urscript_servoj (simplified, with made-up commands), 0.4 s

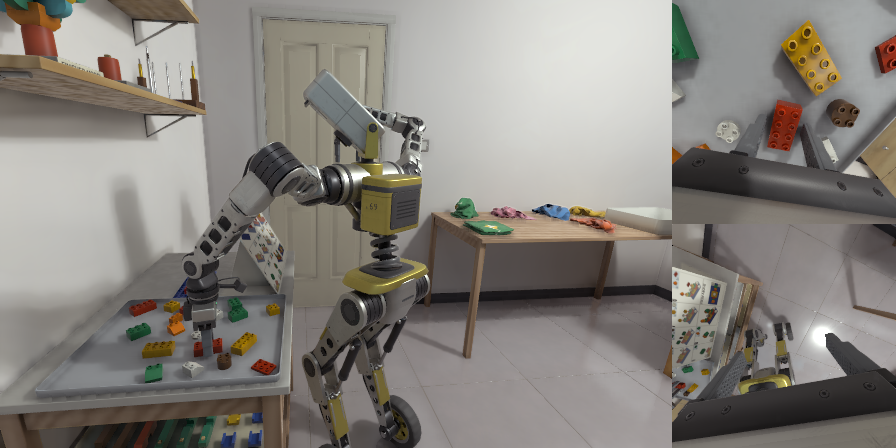R joints 148 46 -112 103 -47 103 -125, 345 -205 429, 0 0 -100, 0 -100 0, 110. L joints 66 136 -118 112 -89 41 -141, 23 551 25, 0 0 -100, -93 38 0, 48. Torso joints 381. Base. Camera -688 777 503, 72 -64 -25, -66 -75 1
right: servoj([2.5890, 0.7992, -1.9497, 1.8008, -0.8219, 1.7994, -2.1883])
right: rq_move(0)
left: servoj([1.1455, 2.3670, -2.0675, 1.9608, -1.5500, 0.7230, -2.4583])
left: rq_move(143)
set_torso([0.381])
set_base([0.000, 0.000, 0.0000])

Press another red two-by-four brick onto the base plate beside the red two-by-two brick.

left: servoj([1.1465, 2.3672, -2.0679, 1.9604, -1.5504, 0.7236, -2.4585])
left: rq_move(255)
